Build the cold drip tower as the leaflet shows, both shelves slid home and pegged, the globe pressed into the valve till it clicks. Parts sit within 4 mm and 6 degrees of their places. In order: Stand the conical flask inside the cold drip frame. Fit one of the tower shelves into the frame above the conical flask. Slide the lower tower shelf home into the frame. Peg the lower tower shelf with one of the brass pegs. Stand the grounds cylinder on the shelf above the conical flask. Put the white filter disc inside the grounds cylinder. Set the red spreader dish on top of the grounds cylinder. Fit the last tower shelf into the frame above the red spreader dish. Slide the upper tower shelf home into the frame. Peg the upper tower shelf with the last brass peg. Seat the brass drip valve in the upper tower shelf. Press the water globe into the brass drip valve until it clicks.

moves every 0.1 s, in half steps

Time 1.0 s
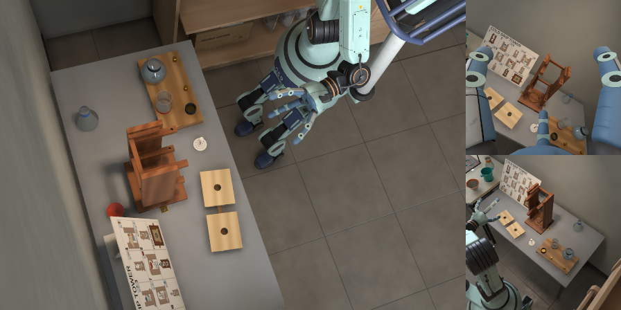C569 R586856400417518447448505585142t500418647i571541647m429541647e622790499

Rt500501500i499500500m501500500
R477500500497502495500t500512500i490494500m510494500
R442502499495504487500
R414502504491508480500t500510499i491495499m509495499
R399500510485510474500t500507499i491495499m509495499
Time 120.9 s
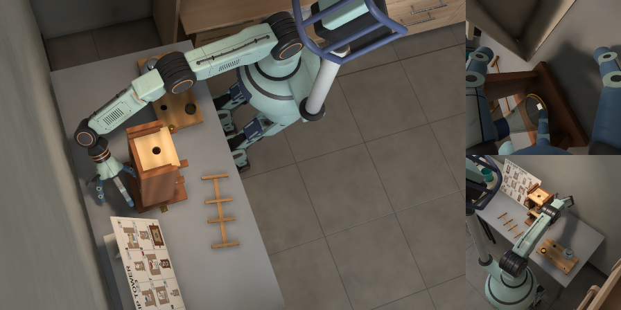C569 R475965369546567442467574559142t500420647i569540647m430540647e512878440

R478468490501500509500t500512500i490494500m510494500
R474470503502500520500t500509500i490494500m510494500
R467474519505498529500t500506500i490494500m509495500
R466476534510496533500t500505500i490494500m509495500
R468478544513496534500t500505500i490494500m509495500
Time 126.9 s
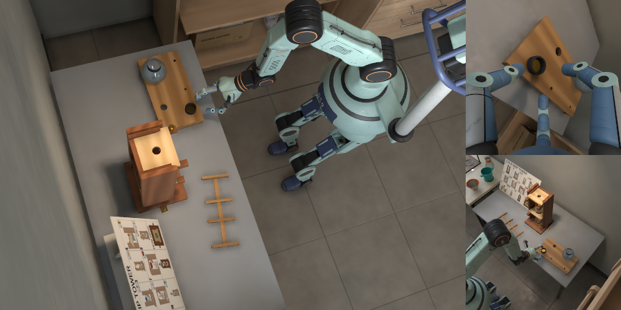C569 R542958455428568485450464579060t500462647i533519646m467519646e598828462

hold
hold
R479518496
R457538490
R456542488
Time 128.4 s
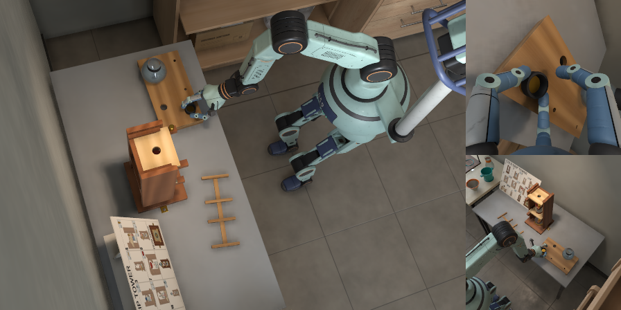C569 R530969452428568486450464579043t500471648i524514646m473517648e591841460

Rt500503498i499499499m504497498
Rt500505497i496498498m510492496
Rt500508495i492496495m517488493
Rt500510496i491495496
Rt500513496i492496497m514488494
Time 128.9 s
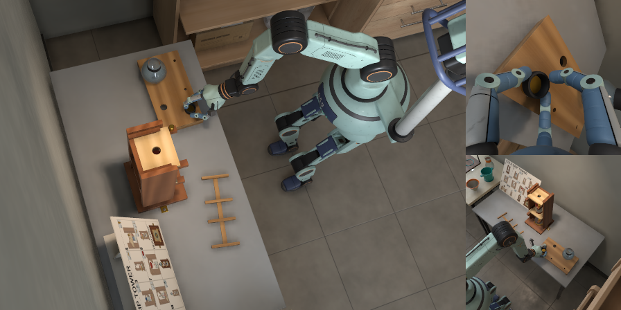C569 R529969452428568486450464579033t500472646i514508642m477518646e591841460

Ri496498499m511487495
Rm510486495
hold
hold
R498472501
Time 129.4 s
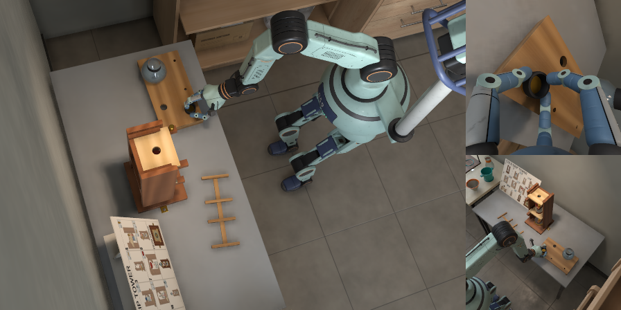C569 R530969452428568486450464579031t500473647i512507642m476518646e591841460

R499444498500498500500m511484494
R498432485
R498428469499496498500
R495422452496494498500
R495420443495492499500
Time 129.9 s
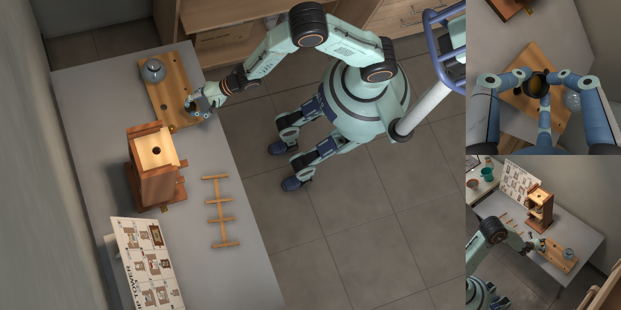C569 R528949444429568482447466577031t500473647i512507642m476518646e601825458

R493414437496492500500
R495412436496492500500m510484494
R496414438496492500500
R497412439497492499500
R498414441497494499500
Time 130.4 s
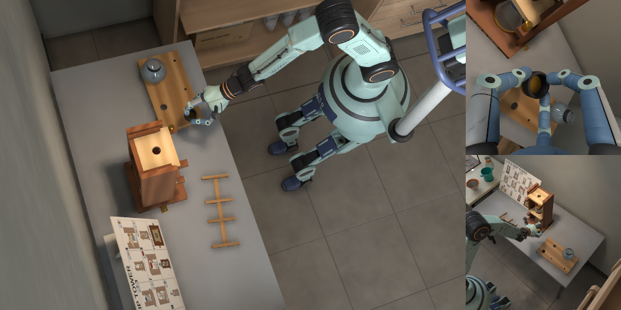C569 R527925427431567474441468574032t500473647i512507642m475517646e616811453

R498414441498494501500
R498412441498494501500
R500410440500496500500
R498412441500496500500
R494414439500496500500m510483494
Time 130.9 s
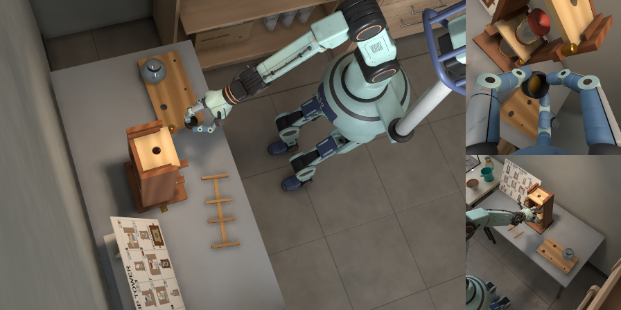C569 R526901411432567471438468572032t500473647i512507642m475517646e630802452

R484416437503498501500
R474418436
R463428436503500501500
R452434438505500501500
R450454446505500501500
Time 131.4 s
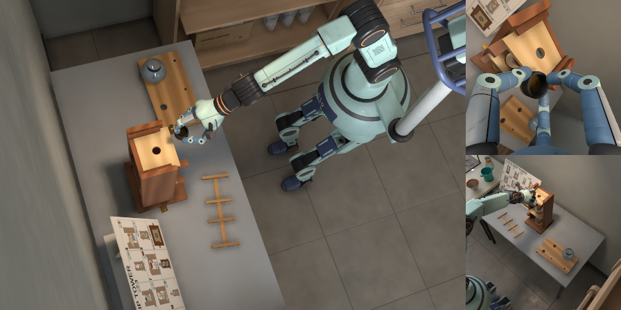C569 R516880394431568474438465570032t500472647i512507642m474516647e631802447

R451476455504502502500
R448496463
R449512472
R447518477
R453520483
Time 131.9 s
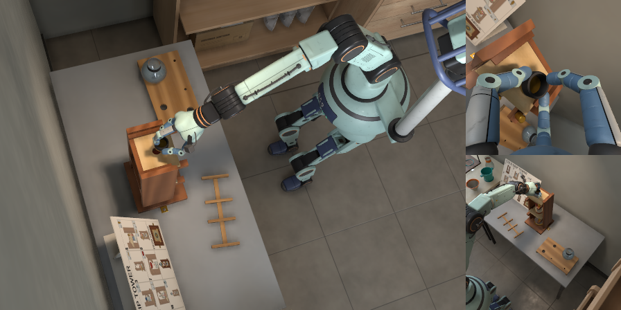C569 R502882385431568476439464571032t500472647i512507642m474516647e620811440

R472512491
R492504498
hold
hold
hold
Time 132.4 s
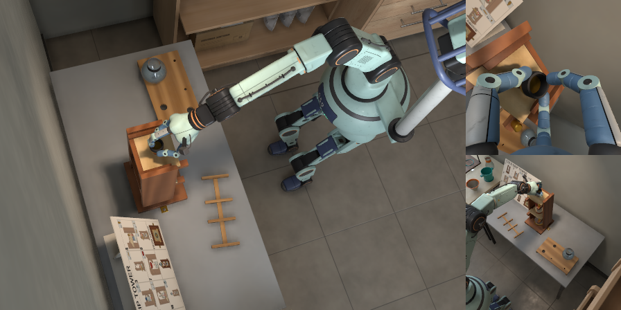C569 R500883384431568475439464571032t500472647i512507642m474516647e617814439

R501500502501500502500
R504500502499500503500
R504502502499500503500
R502504503
R501506502
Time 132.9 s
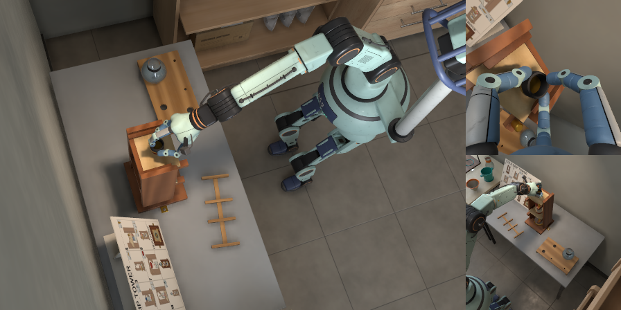C569 R501884385430566475440463571032t500472647i512507642m474516647e618814439

R500508500500502500500
R500510500
R500510500
R500510500
R500510500
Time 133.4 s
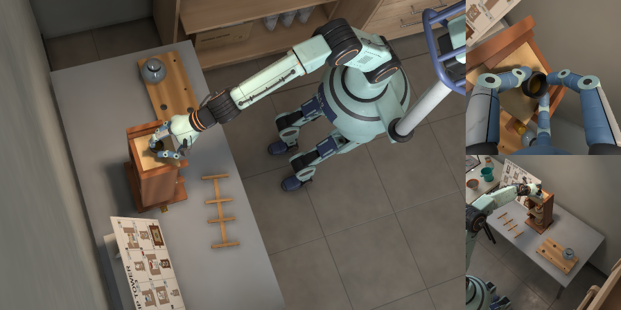C569 R500887385429566476440463571032t500472647i512507642m474516647e617814439

R500510500
R500510500
R500512500
R500512500
R501510502
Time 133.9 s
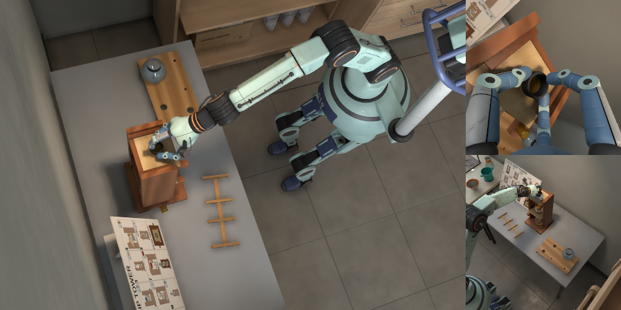C569 R500890385429567476440463571032t500472647i512507642m474516647e616815438

R501510502
R500510500
R500510500t500510497m508488496
Rt500503499m503496499
Rt500499500i501501500m499500500
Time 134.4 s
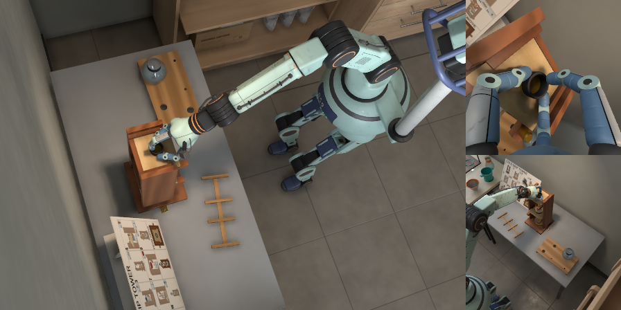C569 R500892385429566476440462571033t500472647i512507642m473517647e616816438

Rt500497500i503502501m498501500
Rt500495500i505503501m496502500
Rt500491499i514508503m492504499
Rt500493499i515509503m493503499
Rt500497499i513507503m498500499
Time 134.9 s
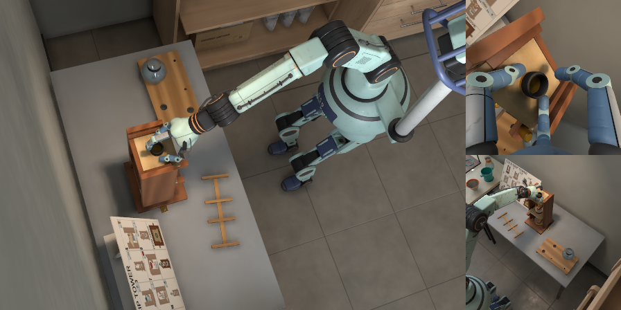C569 R501892385429566476440463571055t500462646i525515645m466520646e616816438

Ri508504502m501498500
Rm502498500
Ri503501501
hold
Ri501501500
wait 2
R505474501
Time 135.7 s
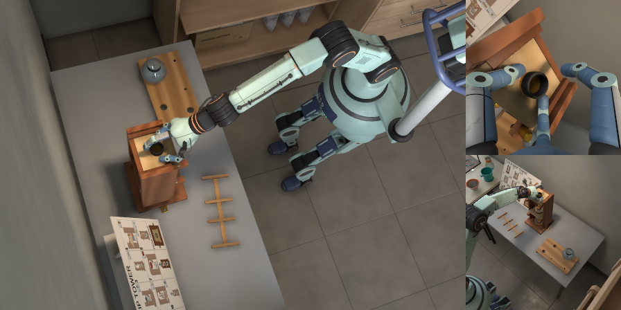C569 R501891385429567476440463571058t500463646i532518646m468518646e616816438

R514448508t500493500i506503500m494503500
R522444529503500498500t500482500i517509500m484509500
R525458555507500496500t500474500i523513500m478513500
R527478579508500493500
R531498593510500489500t500490500
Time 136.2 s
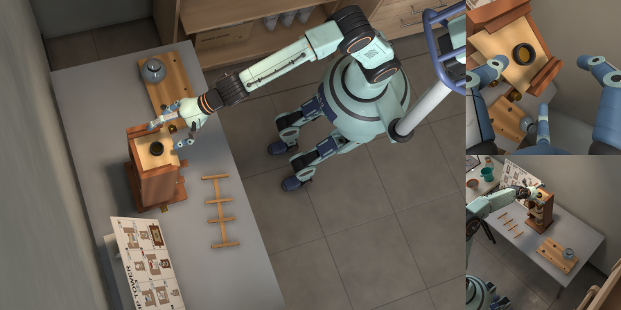C569 R507881399432570479439461569108t500437646i554531647m447530647e624807445

R529516597512502488500
R523530595512502488500i501501500
R512544592509500488500
R504556590509500488500
R495564586509502488500
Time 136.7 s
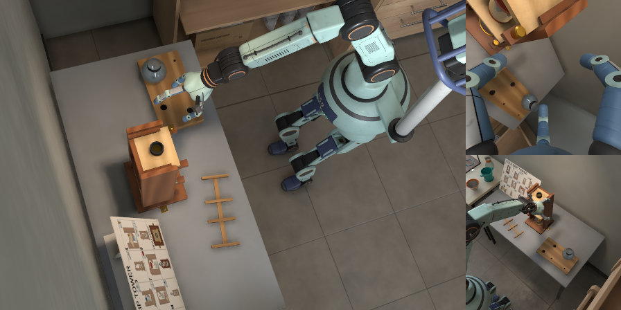C569 R512892425440578486435462566112t500436647i555532646m445532646e626804453

R491568584508502491500
R490568582508502491500
R491566584508500491500
R491564584507500492500
R491566584507502492500
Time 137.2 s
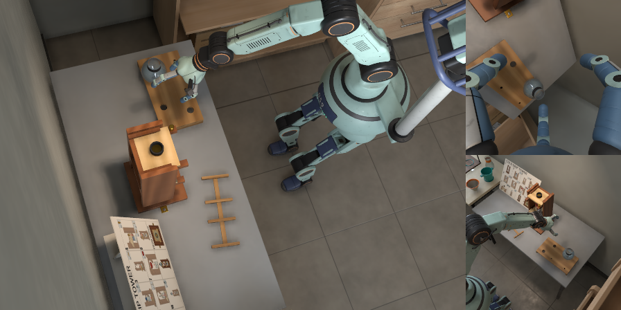C569 R510911448447584491432464564112t500436647i555532646m445532646e617809458

R493566583507500492500
R495566584505500493500
R497564583506500494500
R497564583506500494500
R497564583506500494500
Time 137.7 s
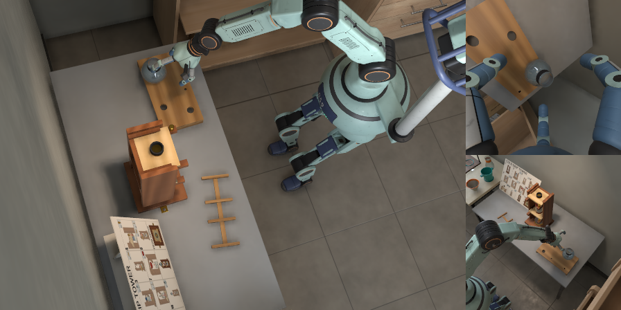C569 R509929471453588495429466562112t500436647i555532646m445532646e607818467

R499564582504500495500
R500554572504500495500
R501542557
R502524531502500499500
hold
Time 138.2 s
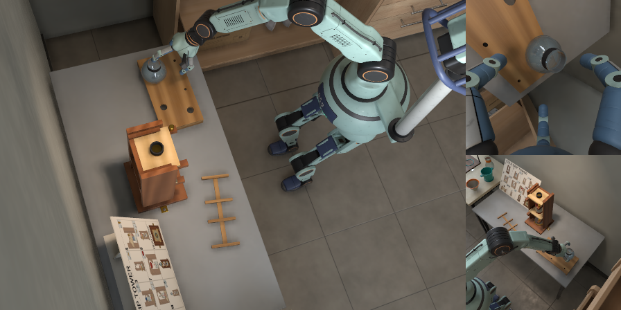C569 R509940486456590497428466561112t500436647i555532646m445532646e601825475

R500500500
hold
R497504499
R486526499
R473552497
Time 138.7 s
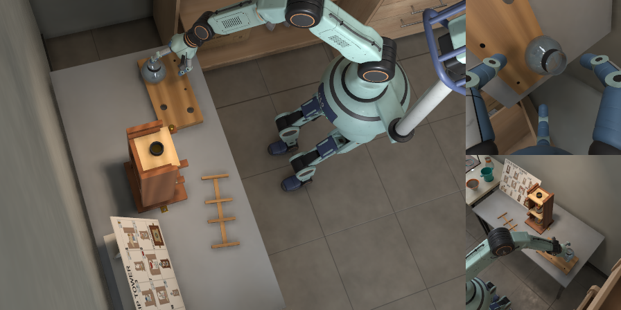C569 R507944486456590497428466561112t500436647i555532646m445532646e599827475

R466566497
R466566497500498500500
R470558497
R476548498
R478542499
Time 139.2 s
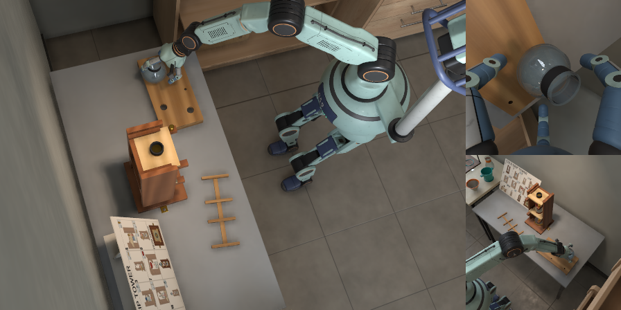C569 R499961485456590497427467560112t500436647i555532646m445532646e589845476

R481534499
R490522499
R497506499
hold
Rt500507500i494497500m506497500
Rt500513500i489494500m511494500
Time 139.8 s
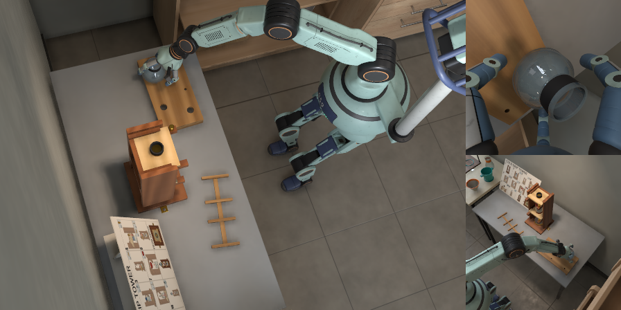C569 R497964485456590497428466560109t500438647i554531646m446531646e588848476

Ri489494500m511494500
Rt500507500i489494500m511494500
Rt500503500i490494500m500500501
Rt500495500i500499500m501499500
Rt500507500i483490497m520489497
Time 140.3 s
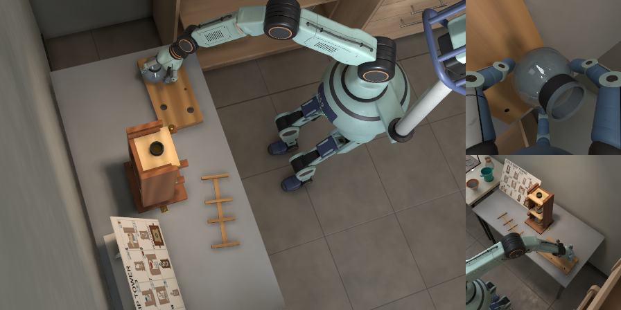C569 R497964485456590497428466560088t500447647i544525647m454527647e588848476

Rt500523496i465480488m538478488
Rt500535491i453474478m548472478
Rt500534491
Rm547474479
Ri455474479
hold
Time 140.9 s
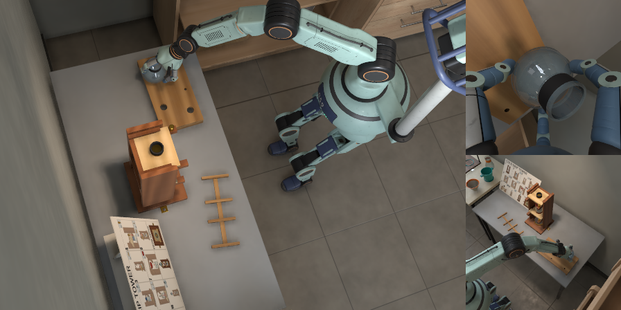C569 R497964485456590497428466560083t500450646i541524646m457525646e588848476

Rt500532492
hold
R499498498
R499476498
R498450497
R493434481498496501500
R488432463497494499500
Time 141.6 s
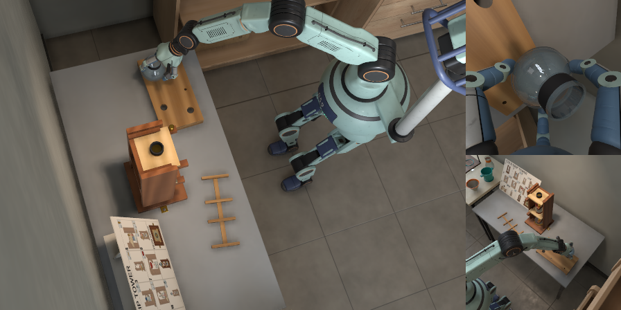C569 R496953482456589495427467559083t500450646i541523646m457524646e590842475

R480430449496490500500
R475426438494488501500
R478424434493488500500
R480422433494486501500m547475479
R480424433494486501500
